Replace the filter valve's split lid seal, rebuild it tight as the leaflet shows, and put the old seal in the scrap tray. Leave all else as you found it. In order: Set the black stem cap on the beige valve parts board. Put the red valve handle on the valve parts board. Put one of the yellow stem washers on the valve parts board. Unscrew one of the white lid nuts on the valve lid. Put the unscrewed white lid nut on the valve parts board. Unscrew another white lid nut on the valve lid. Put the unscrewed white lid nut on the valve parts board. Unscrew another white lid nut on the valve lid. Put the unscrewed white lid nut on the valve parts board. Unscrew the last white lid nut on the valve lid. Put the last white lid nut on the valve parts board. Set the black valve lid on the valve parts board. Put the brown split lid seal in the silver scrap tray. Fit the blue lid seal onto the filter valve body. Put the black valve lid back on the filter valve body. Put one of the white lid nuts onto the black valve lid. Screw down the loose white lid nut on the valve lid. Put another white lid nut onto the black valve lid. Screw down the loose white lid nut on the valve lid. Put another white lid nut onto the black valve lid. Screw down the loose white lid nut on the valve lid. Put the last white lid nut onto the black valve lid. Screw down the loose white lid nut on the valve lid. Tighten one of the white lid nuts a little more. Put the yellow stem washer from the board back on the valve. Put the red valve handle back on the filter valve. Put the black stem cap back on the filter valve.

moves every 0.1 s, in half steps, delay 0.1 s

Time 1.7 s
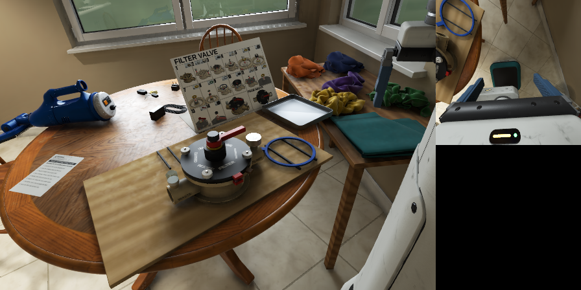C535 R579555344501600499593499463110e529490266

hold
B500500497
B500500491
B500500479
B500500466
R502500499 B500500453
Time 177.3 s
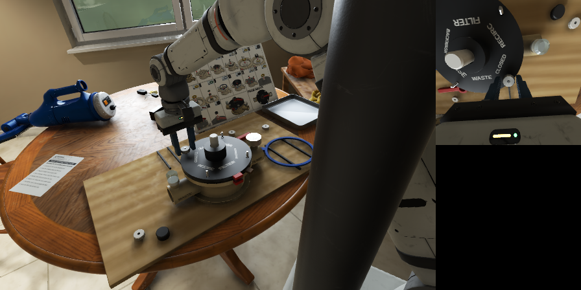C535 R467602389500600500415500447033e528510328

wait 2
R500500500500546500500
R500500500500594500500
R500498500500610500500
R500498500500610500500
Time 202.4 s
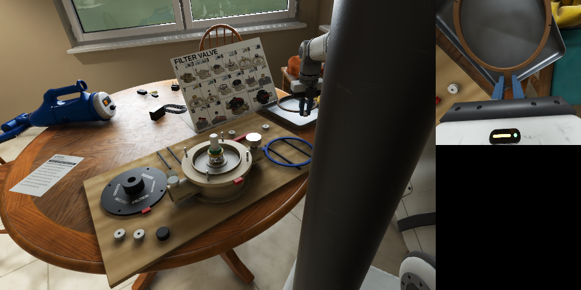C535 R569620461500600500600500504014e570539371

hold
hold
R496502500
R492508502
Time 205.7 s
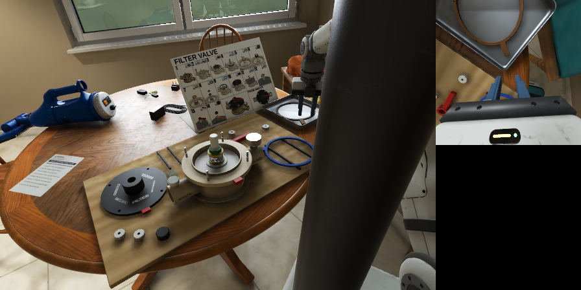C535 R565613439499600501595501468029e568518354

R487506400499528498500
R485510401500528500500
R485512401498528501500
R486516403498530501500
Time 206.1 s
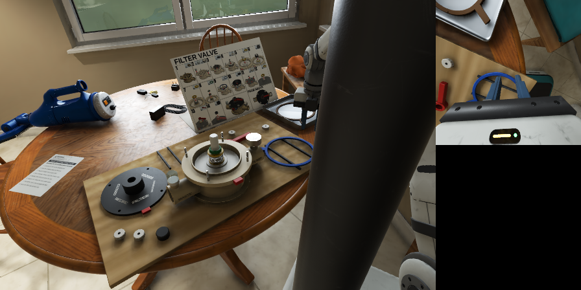C535 R562615420500600501587500451029e567507339

R487520409498528501500
R492522430498522501500
R495524453499516498500
R497516477
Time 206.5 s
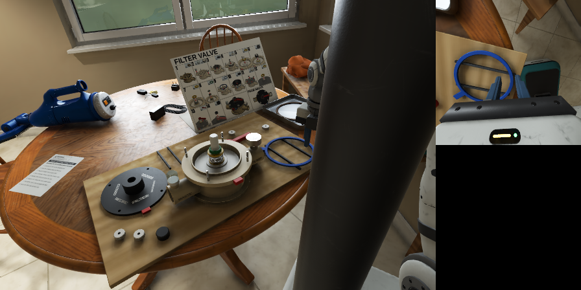C535 R560619402500600500576500435029e566502331

R498504492498502501500
hold
hold
R497506499
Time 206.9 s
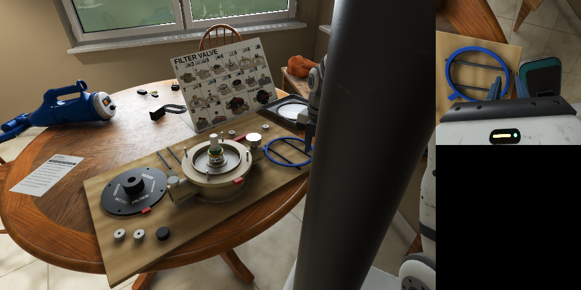C535 R560621401500600500575500434029e566502331

R495512498
R495514498
R497514499
R500514500
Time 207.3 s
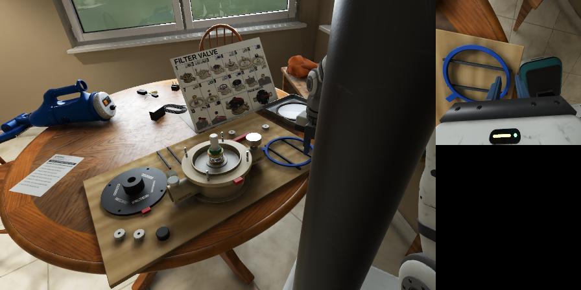C535 R559623400500600500575500434029e566503332

R500514500
R502510499
hold
R500500500
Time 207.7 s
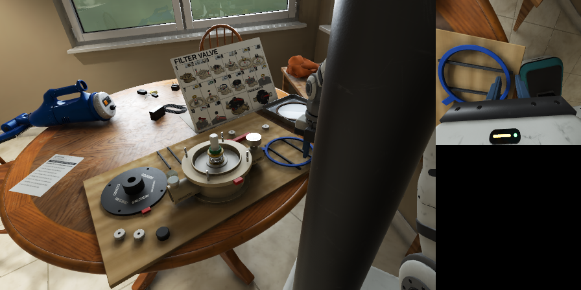C535 R559626400500600500575500434029e566503334

R500500500500500500470
hold
hold
hold
hold
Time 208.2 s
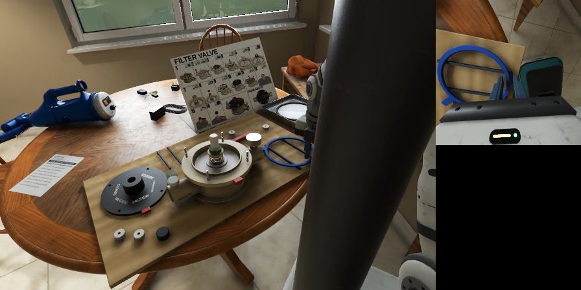C535 R559626400500600500575500434012e566503334

hold
hold
hold
R500476500
R498450501
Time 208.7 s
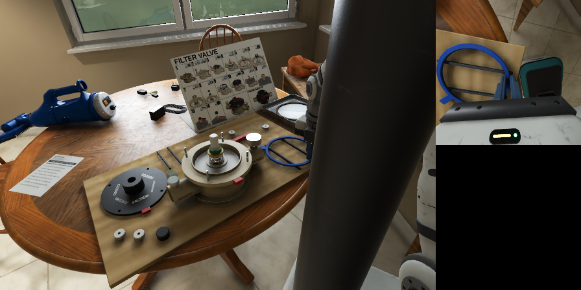C535 R559626400500600499575500434008e566503333

R497422499
R496408500
R493408499500498500500
R489422501500494500500
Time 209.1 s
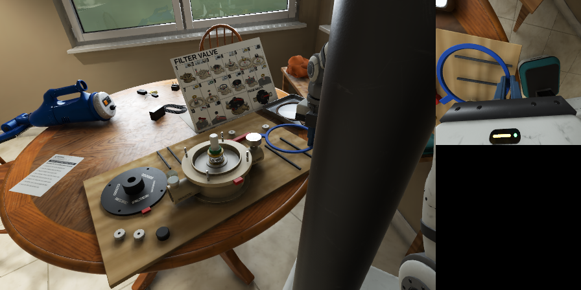C535 R559608400500600500575500434008e566498322

R488440502500482500500
R485452501500470500500
R482460501500464500500
R482462501500464500500
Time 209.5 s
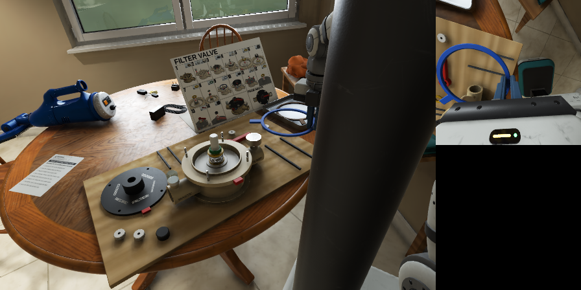C535 R555594400500600500587500450008e566496317

R480462501500464500500
R478464501500464500500
R473468501500464500500
R470468500500464500500
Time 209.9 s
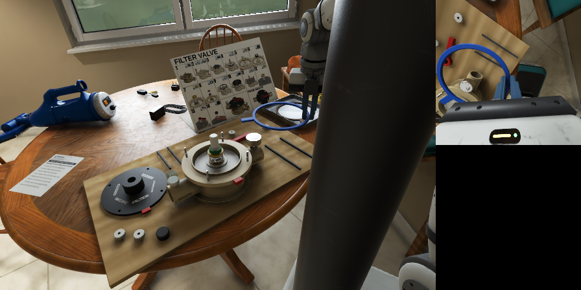C535 R550587400501600500597500476008e564495315

R469472501500464500500
R464474501501464502500
R464478501501464502500
R462480500500464500500
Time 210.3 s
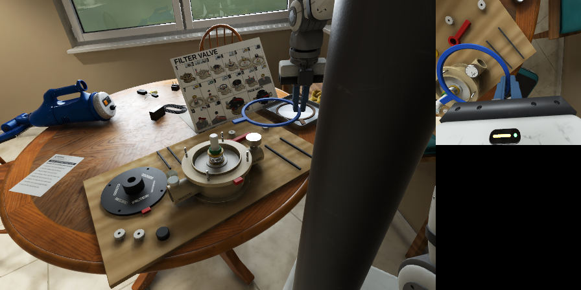C535 R543581401500600501600500503008e563495314

R460486501500464500500
R458488502500464500500
R459490499500464500500
R459492499500464500500
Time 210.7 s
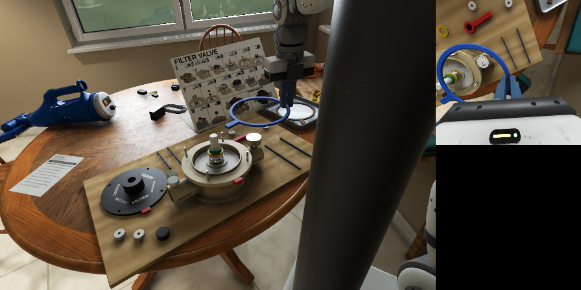C535 R535578401501600500596499527008e560495315

R458496502499464503500
R458498502499464503500
R457500500500466500500
R457502500500466500500
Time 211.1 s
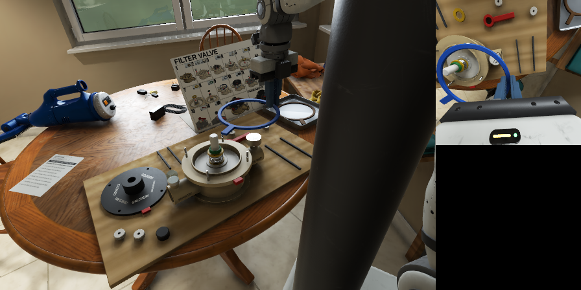C535 R526577401500600500585500552008e557497317

R457504500500464500500
R458506502501464502500
R457506500501464502500
R459508499500464500500
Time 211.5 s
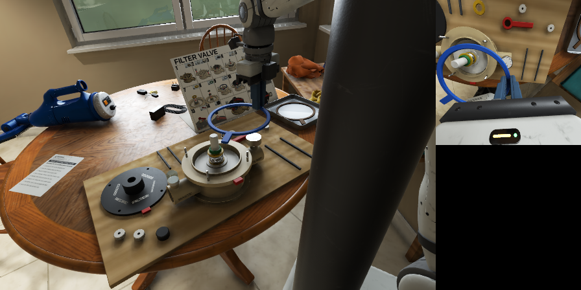C535 R516579401500600500568500573008e553498319

R459510499500464500500
R460510501500464500500
R460512501501464502500
R460514501501464502500
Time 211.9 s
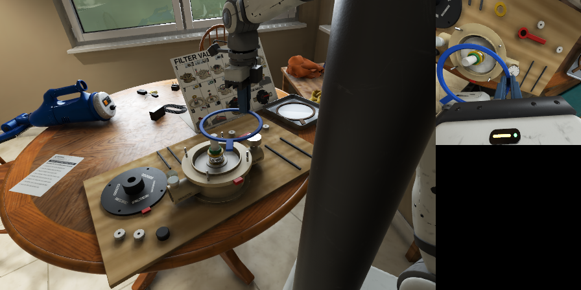C535 R508581401500600500545500589008e549500322

R459512499500464500500
R460514501500464500500
R460516501500464500500
R462516500500466500500
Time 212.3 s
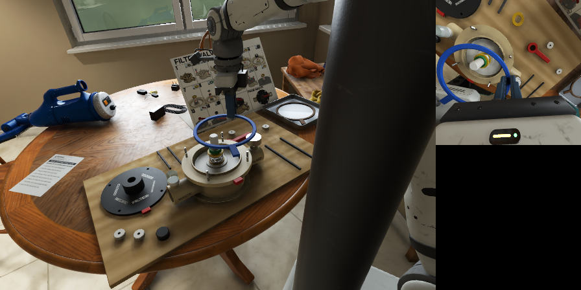C535 R499584401500600500519500598008e545502325

R462518500501464502500
R462518502501464502500
R463520499500464500500
R462520500500464500500
